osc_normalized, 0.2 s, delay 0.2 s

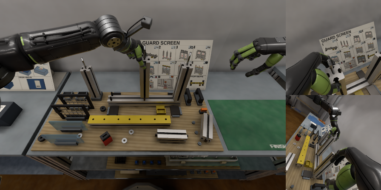R 465 -341 344, 12 32 -94, 32 88 34, 46, tips 15 16 124, 23 77 125, 6 77 125, -10 40 66, -21 39 59. L 572 -8 297, -1 -42 -91, -100 2 1, 37, tips 15 -20 124, 24 -73 125, 5 -73 125, -10 -43 56, -22 -41 51. Base. Head 0 49. Camera 103 -2 626, 66 0 -75, 0 -100 0

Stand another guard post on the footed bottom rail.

[0.000, 0.000, 0.000, 0.000, 0.000, 0.000, 0.04, 0.000, 0.000, 0.000, 0.000, 0.000, 0.000, 0.000, 0.000, 0.000, 0.000, 0.000, 0.000, 0.000, 0.000, 0.000, -0.004, 0.009, -0.016, 0.000, 0.000, 0.000, 0.53, 0.000, 0.000, 0.000, 0.000, 0.000, 0.000, 0.000, 0.000, 0.000, 0.000, 0.000, 0.000, 0.000, 0.000, 0.000, 0.000, 0.000, 0.000, 0.000, 0.000]
